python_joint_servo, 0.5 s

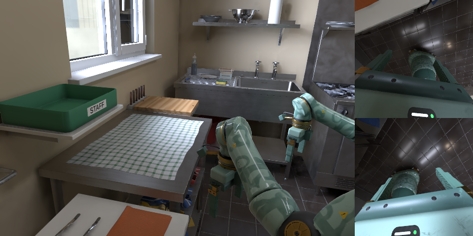R joints 31 19 -20 93 148 147 143, 465 -240 935, 0 0 -100, 0 -100 0, 110. L joints 38 30 -34 96 96 -138 87, 463 242 954, 0 0 -100, 0 -100 0, 110. Torso joints 430. Base. Camera 145 761 1413, 67 -66 -34, -70 -71 3
right.servo_j([0.540, 0.327, -0.356, 1.625, 2.585, 2.568, 2.488])
right.gripper.move(0.110)
left.servo_j([0.664, 0.522, -0.601, 1.667, 1.679, -2.403, 1.510])
left.gripper.move(0.110)
torso.move(0.430)
base.move(0.000, 0.000, 0.000)

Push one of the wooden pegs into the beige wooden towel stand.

right.servo_j([0.539, 0.328, -0.354, 1.625, 2.586, 2.568, 2.487])
left.servo_j([0.665, 0.521, -0.602, 1.667, 1.680, -2.404, 1.512])
base.move(0.024, -0.046, 0.021)
